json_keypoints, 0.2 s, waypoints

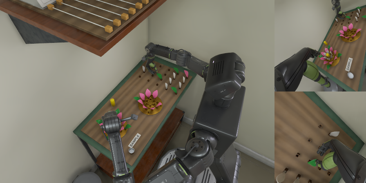R 509 -464 68, -68 9 -73, 72 -10 -68, 19, tips 15 30 124, 24 64 125, 6 64 125, -10 41 66, -22 40 59. L 461 201 310, 0 0 -100, -70 72 0, 96, tips 15 12 123, 21 -106 124, 4 -106 125, -13 -107 122, -28 -104 102. Base. Camera 112 573 1192, 30 -55 -78, -90 -44 -4
{"right": {"points": [589.8, -475.1, 155.9, 494.3, -462.2, 81.7, 522.9, -466.2, 54.8], "thumb": [14.7, 29.6, 124.4], "index": [23.5, 64.2, 125.3], "middle": [6.2, 63.9, 125.3], "ring": [-9.6, 40.5, 66.2], "little": [-21.8, 39.5, 59.4]}, "left": {"points": [461.5, 201.2, 430.4, 420.7, 242.9, 310.6, 501.6, 159.8, 310.3], "thumb": [15.1, 12.0, 123.1], "index": [21.1, -105.6, 124.2], "middle": [4.0, -106.2, 125.3], "ring": [-12.5, -106.9, 121.5], "little": [-28.1, -104.4, 102.2]}, "base": [0.0, 0.0, 0.000]}

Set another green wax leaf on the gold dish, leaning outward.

{"right": {"points": [590.1, -475.4, 156.1, 494.6, -462.5, 81.9, 523.1, -466.5, 55.0], "thumb": [14.8, 29.5, 124.4], "middle": [6.2, 63.6, 125.1], "ring": [-9.6, 40.5, 65.9], "little": [-21.7, 39.5, 59.5]}, "left": {"points": [461.3, 201.9, 430.4, 420.1, 243.2, 310.5, 501.9, 161.0, 310.2], "thumb": [15.0, 11.9, 123.1]}, "base": [0.1, 0.2, 0.001]}
